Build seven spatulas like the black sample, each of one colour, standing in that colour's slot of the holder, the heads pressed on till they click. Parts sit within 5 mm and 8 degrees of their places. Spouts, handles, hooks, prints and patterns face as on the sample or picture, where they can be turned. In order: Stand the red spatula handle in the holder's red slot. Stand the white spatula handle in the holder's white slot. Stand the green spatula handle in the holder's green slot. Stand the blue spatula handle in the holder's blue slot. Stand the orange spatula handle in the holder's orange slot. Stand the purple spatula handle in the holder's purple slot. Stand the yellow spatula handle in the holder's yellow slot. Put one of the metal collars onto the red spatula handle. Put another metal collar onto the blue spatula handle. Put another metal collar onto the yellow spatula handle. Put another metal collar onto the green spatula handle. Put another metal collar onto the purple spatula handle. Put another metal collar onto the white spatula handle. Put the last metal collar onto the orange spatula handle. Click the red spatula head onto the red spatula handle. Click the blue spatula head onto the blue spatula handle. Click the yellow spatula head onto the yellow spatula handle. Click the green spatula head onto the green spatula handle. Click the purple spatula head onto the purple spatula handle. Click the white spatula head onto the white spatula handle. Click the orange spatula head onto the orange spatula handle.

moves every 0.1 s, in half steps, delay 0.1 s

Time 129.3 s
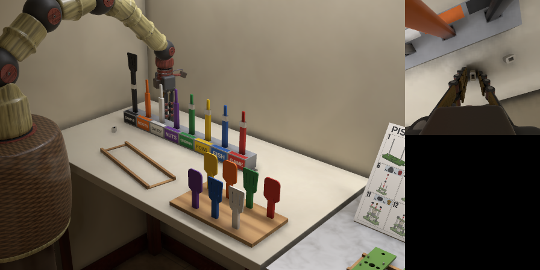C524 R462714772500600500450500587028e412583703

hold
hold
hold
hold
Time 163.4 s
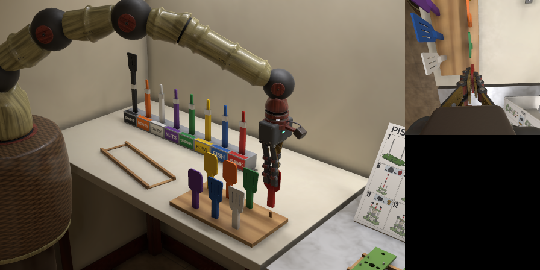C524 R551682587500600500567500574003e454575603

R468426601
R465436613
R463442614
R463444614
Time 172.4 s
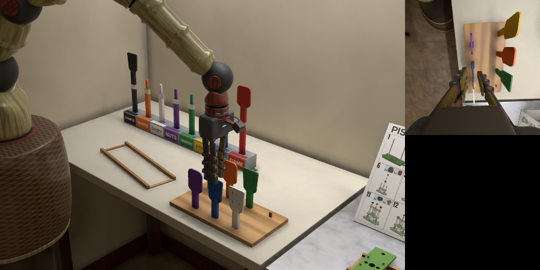C524 R511682585500600500568500574026e431547602

R496546501501500498500
R498526499
R496512499
R498502499
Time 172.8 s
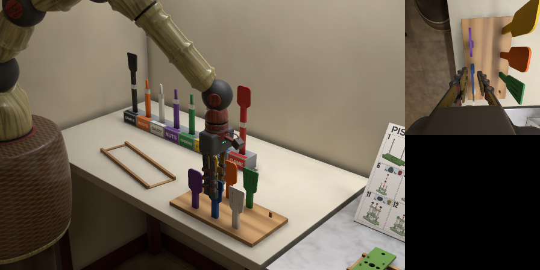C524 R511692585500600500568500573026e435553601

hold
R496498501500500500474
hold
hold
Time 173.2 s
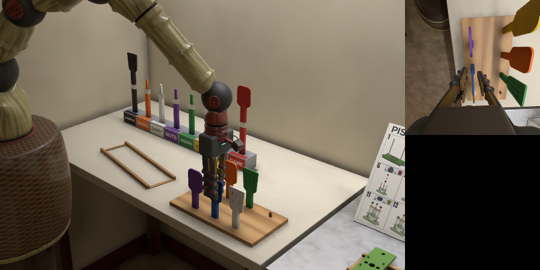C524 R511693585500600500568500573026e436553601

R498494499
hold
hold
hold
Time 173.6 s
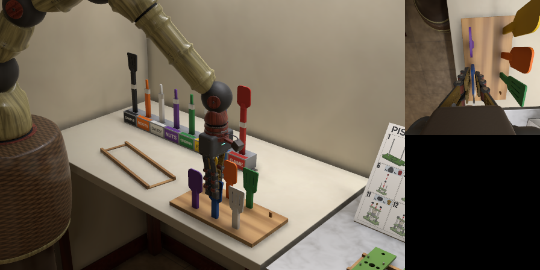C524 R511693585500600500568500573004e435553601

hold
hold
hold
hold
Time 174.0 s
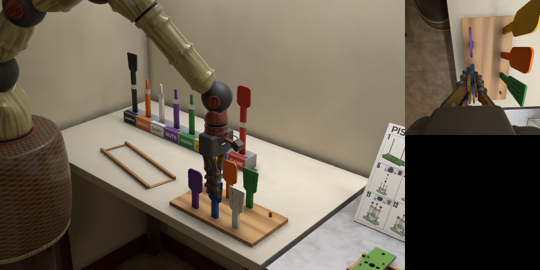C524 R511693585500600500568500573003e435553601

hold
R498482499
R498462499
R498428501
R496404507
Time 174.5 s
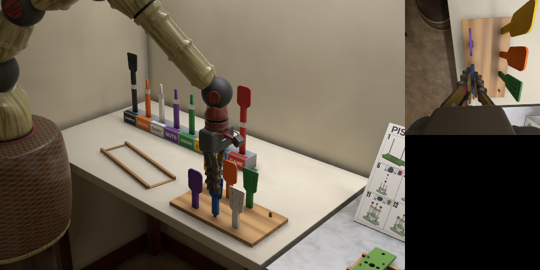C524 R511689585500600500568500573003e434552601

R500382525
R501376544
R502386569
R504402592
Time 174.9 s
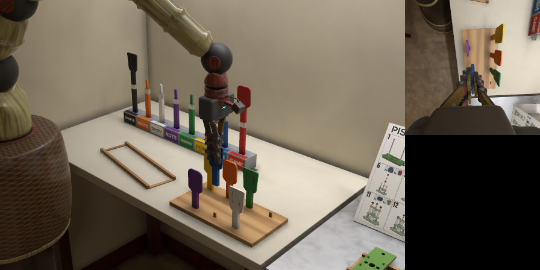C524 R511663593501600500568499573003e424538607

R505428611
R506444624
R504462630
R504470632
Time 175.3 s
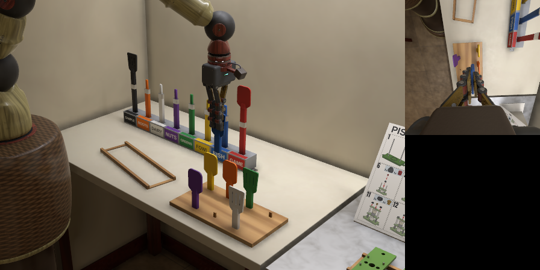C524 R513652614500600500568500573003e421534615

R506474632
R506474632
R506472632
R504474632
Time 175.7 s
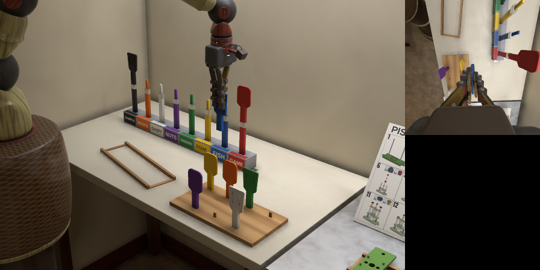C524 R514647641500600500568500573003e421534627

R503474633
R504474632
R504476623
R504478609
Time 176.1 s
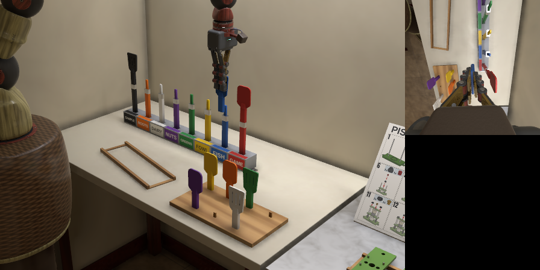C524 R516642671500600500568500573003e423537641

R500482583
R499488558
R500488531
R498494516
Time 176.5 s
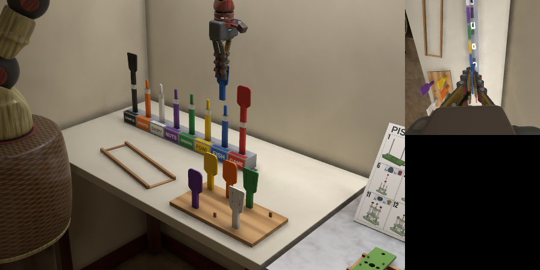C524 R517640684500600500568500574003e424539647

hold
Re514504508
hold
hold
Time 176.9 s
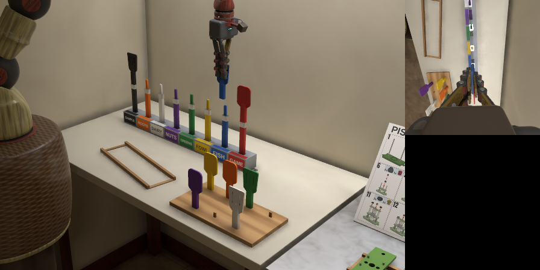C524 R517640686500600501568500574003e424539648

R506504493499498502500
R513512489498496501500
R513520489
R505522495
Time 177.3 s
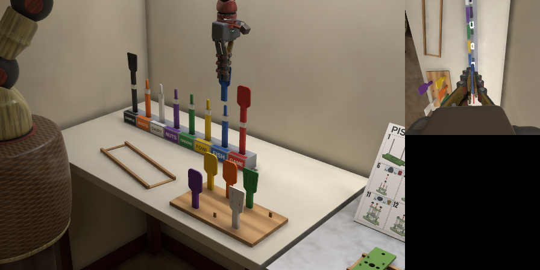C524 R520642684499600500567501575003e427542648

R498520499
R496514501
R494506498
hold
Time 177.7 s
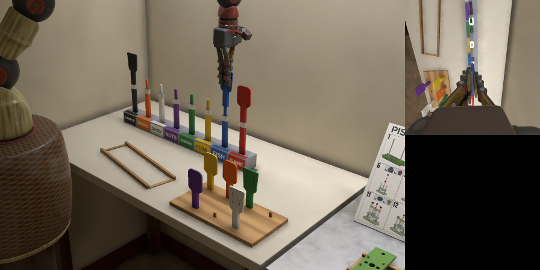C524 R520646684499600499567501575003e428543648

hold
hold
R498506501
R498516501
R496526499
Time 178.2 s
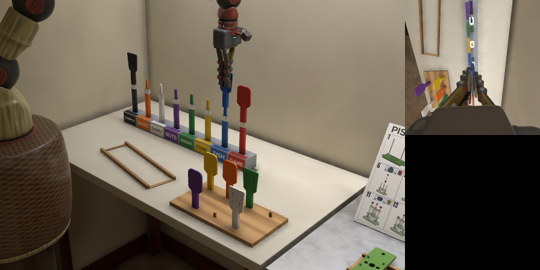C524 R520648684499600500567501575003e429544648

R496528499
R496530499
R496532499
R496532499
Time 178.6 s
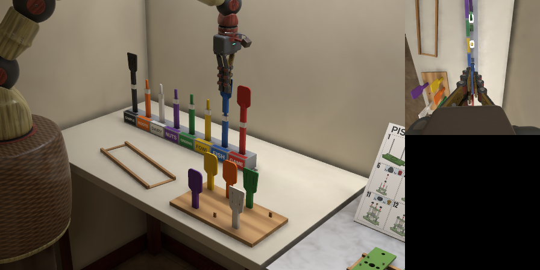C524 R520652684499600500567501575002e430545649

R496528499
hold
hold
R494522498
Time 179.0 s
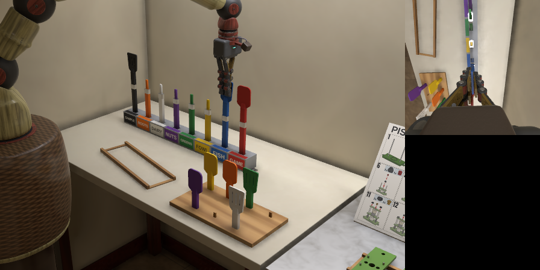C524 R520655684499600500567500575002e431547649

R494526498
R492528498
R492530498
hold
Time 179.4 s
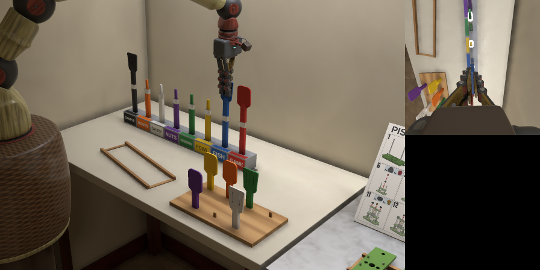C524 R520655684500600500567500575002e431547649

hold
R493522496
R493512496
R493504496
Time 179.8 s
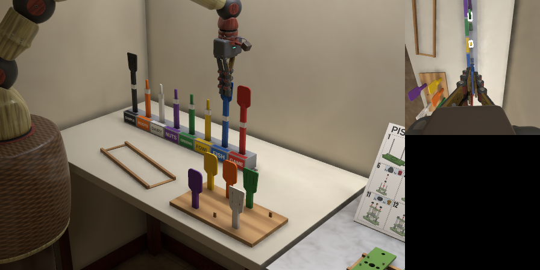C524 R521655684500600500567500575002e431547649

R493500496500500500520
R493498496
hold
hold
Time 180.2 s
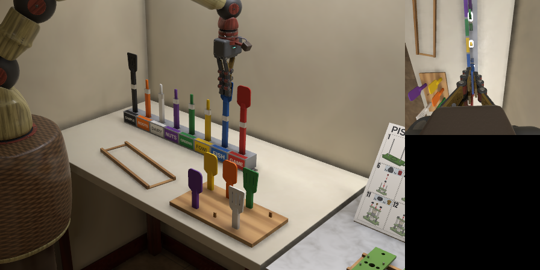C524 R520655684499600500567500575003e430546649

hold
hold
hold
hold
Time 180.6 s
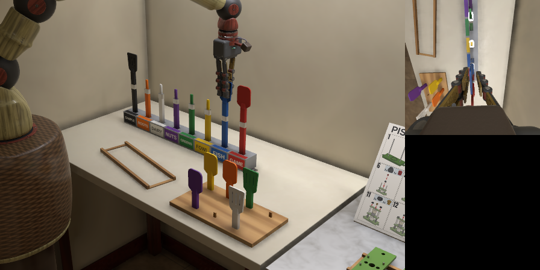C524 R520655684499600500567501575026e430546649

R496492499
R496480499
R496462499
R496428499
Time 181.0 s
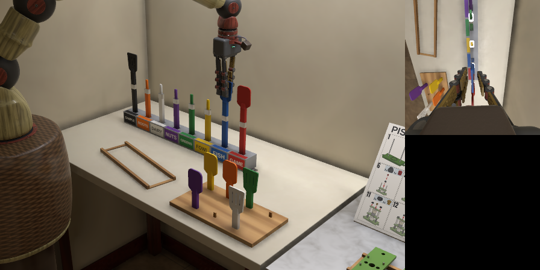C524 R520652684499600500567501575026e429544648

R496404499
R495404488
R491434473
R487480449
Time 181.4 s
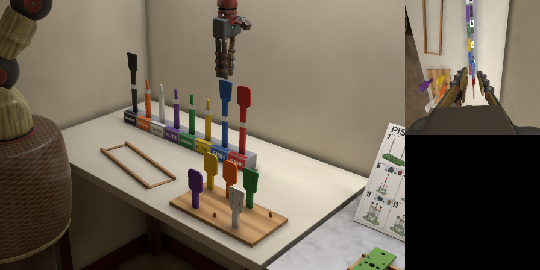C524 R519635681500600500566500575026e425538646

R484522427
R478558407
R474572396
R473580393
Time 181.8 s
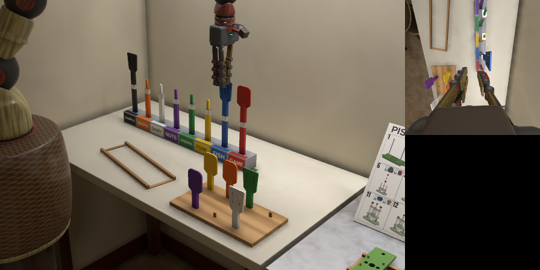C524 R516643667499600500567500575026e423536640

R473580393
R473580393500502500500
R473580393
R474576398
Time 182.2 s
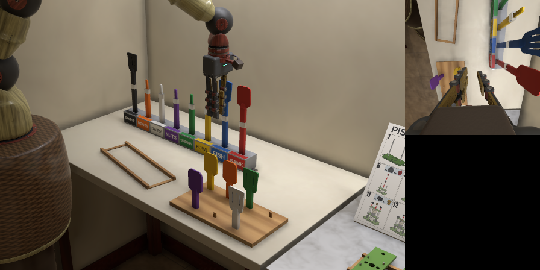C524 R512660645499600501567500574026e423536631

R476568406
R480552428
R486536451
R491520473
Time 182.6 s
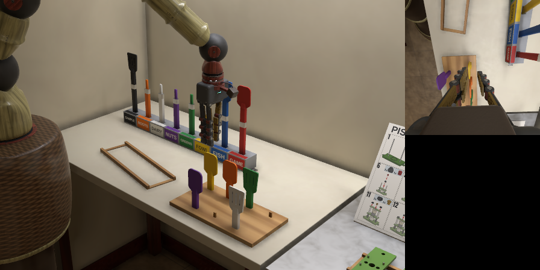C524 R507674626499600501567500574026e426540622

R493508486
hold
hold
hold
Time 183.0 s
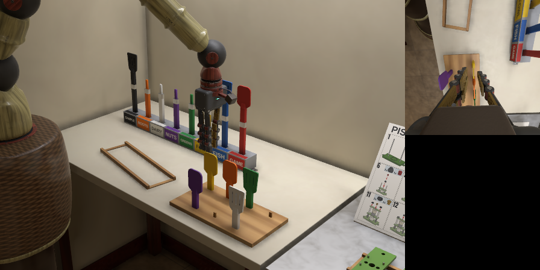C524 R507676624499600500567500574026e427540621

R500510500501500498500
R502528501
R499552502
R499562502
R496560501
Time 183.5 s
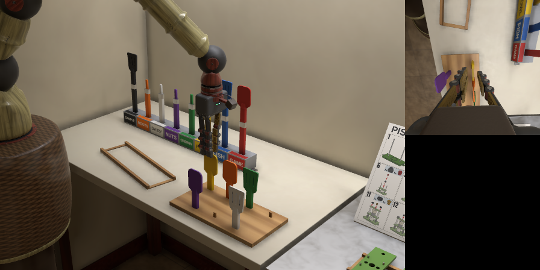C524 R508682624500600500567500574026e429544621

R498544499
R496526499
R496514499
Re512502503
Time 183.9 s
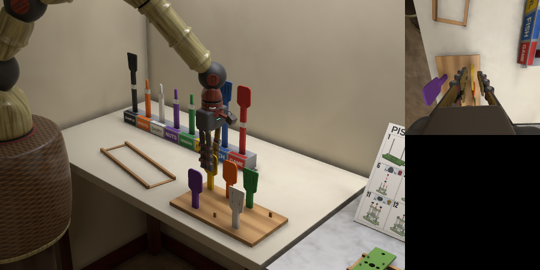C524 R508692625500600500567500574026e434549622

hold
hold
R498496499500500500474
hold
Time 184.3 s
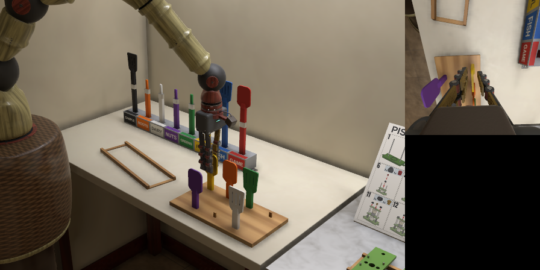C524 R508693625500600500567500574026e435549622

hold
R496496501
hold
hold
hold
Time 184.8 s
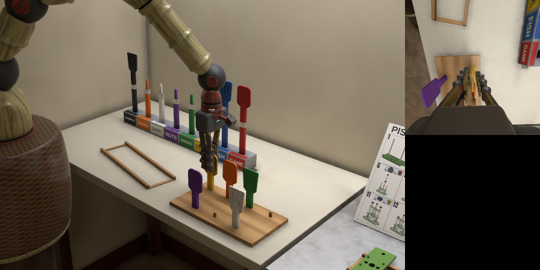C524 R507693625500600500567500574007e434549622

hold
hold
hold
hold
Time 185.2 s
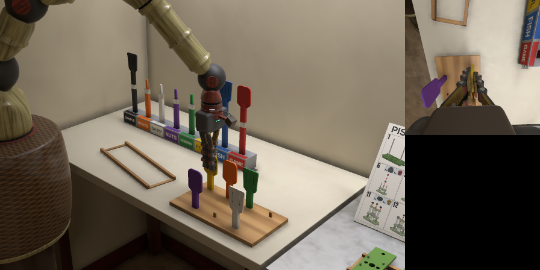C524 R508693625500600500567500574003e434549622

hold
R498482499
R498464501
R497438510
R493424525
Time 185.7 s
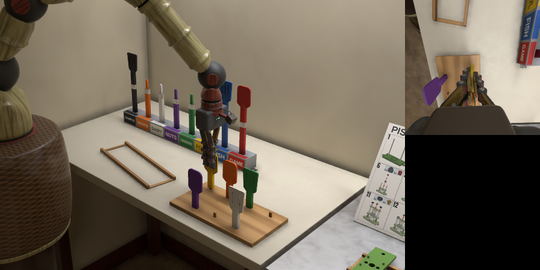C524 R508690625500600500567499574003e433548622

R491418556
R485424587
R483428607
R482428611
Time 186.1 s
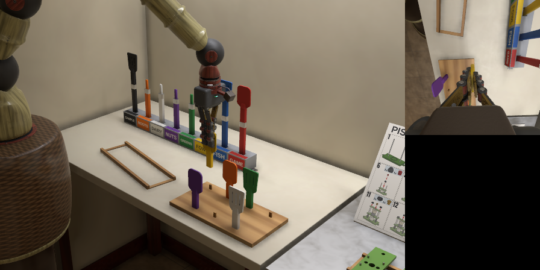C524 R506674638501600500567500574003e424538629

R482428611
R482424611
R480426613
R482426613
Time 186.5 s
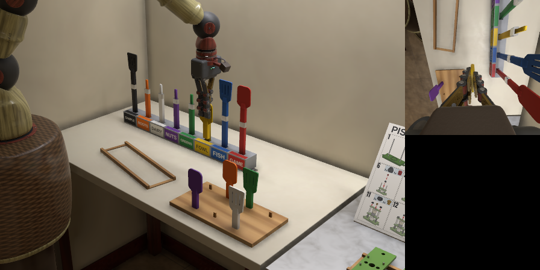C524 R503661658500600500567500574003e419534636

R482424613
R482426611
R486434606501500502500
R493446595
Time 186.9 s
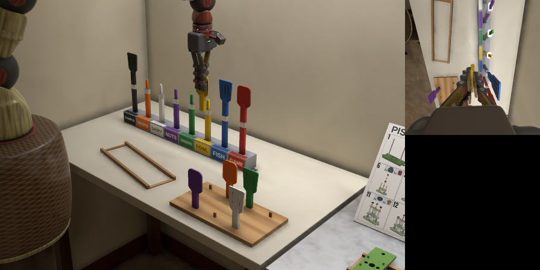C524 R500646682500600500567500574003e413531645

R505466572
R514486549
R514498525
R508498510
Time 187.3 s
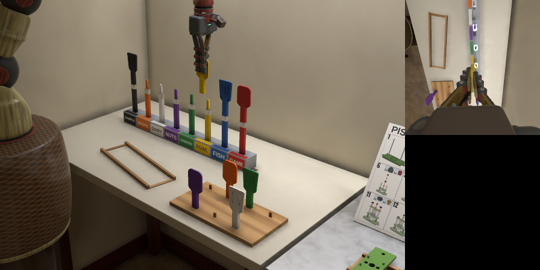C524 R501639698499600500567501574003e415533651

R501496502
hold
hold
hold
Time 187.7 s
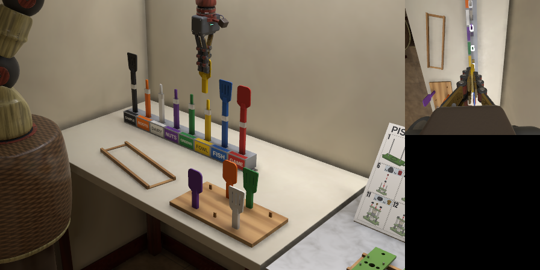C524 R502639699499600501567500574003e416534652

R505506495
R513514491
R513520489
R508522492499500498500
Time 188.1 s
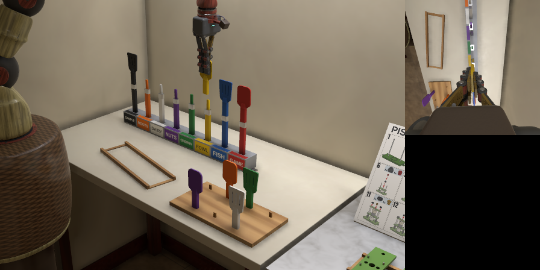C524 R504642698499600501567500574003e418536652

R502524494
R496524499
R494524498
R496526499
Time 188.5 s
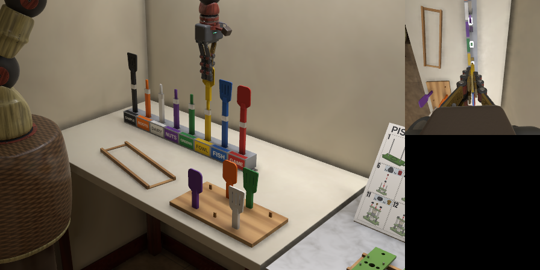C524 R505647697500600500567500574003e419537653

R498526499
R496526499
R496528499
R496534499
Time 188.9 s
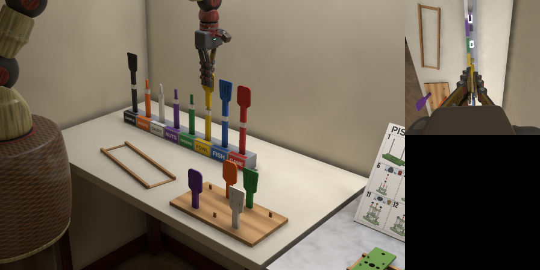C524 R505652697500600500567500574002e420539654

R496532499
R496524499
hold
hold
